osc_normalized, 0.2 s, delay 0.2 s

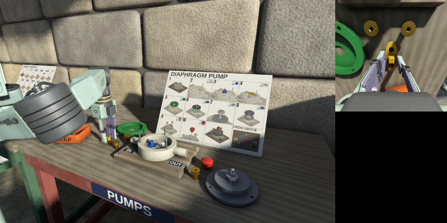R 498 -143 25, 0 0 -100, -100 -4 0, 29. Base. Camera 7 -710 372, 82 47 -33, 49 -87 -1

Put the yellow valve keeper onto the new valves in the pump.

[0.000, 0.000, 0.000, 0.000, 0.000, 0.000, 0.84, 0.000, 0.000, 0.000]
